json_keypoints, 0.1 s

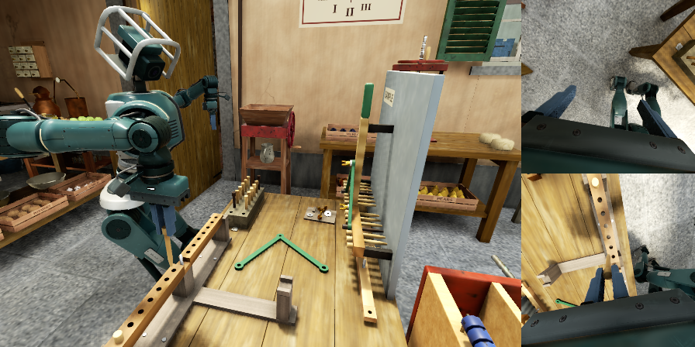R 135 -586 246, 0 1 -100, -88 48 0, 14. L 298 280 294, 0 0 -100, 0 -100 0, 110. Base. Camera 223 -1120 571, 21 91 -37, 97 -23 -1
{"right": {"points": [135.2, -586.4, 365.6, 150.2, -593.8, 245.6, 120.3, -577.6, 245.7]}, "left": {"points": [298.5, 279.6, 414.3, 298.2, 214.5, 294.4, 298.0, 344.5, 294.3]}, "base": [0.0, 0.0, 0.000]}

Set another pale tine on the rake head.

{"right": {"points": [105.2, -633.4, 365.6, 113.7, -638.2, 245.6, 96.1, -628.7, 245.7]}, "left": {"points": [298.6, 279.5, 414.2, 298.3, 214.5, 294.3, 298.0, 344.5, 294.2]}, "base": [-0.2, -0.1, -0.001]}
